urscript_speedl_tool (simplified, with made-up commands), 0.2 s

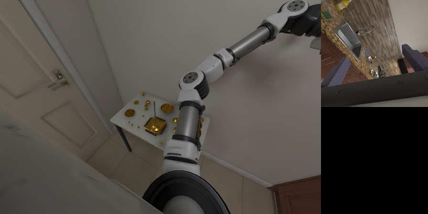R 573 68 298, 74 9 -67, -5 -98 -18, 110. Base. Head 27 46. Camera 744, 0 72 69, 100 0 0

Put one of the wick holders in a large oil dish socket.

speedl(in_tool([-0.103, -0.271, 0.161, 1.13, -0.12, 0.70]), a=5)
rq_move(0)
set_base([0.000, 0.000, 0.00])
set_head([0.00, 0.00])
